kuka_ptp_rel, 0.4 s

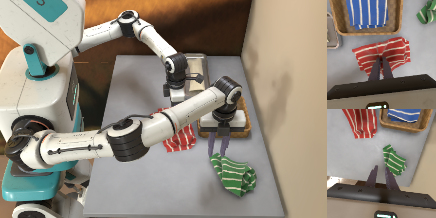R joints 113 20 -112 54 -65 92 -54, 596 -195 132, 0 0 -100, 99 -10 0, 27. L joints 102 17 -99 83 -78 87 64, 494 54 55, 0 0 -100, 1 -100 0, 11. Torso joints 302. Base. Camera 357 -829 938, 8 72 -68, 99 -10 0

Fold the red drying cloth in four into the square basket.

L: PTP_REL {A1 0.85, A2 0.07, A3 0.61, A4 -0.11, A5 0.67, A6 1.01, A7 -0.69}
L: GRIP(5.6)
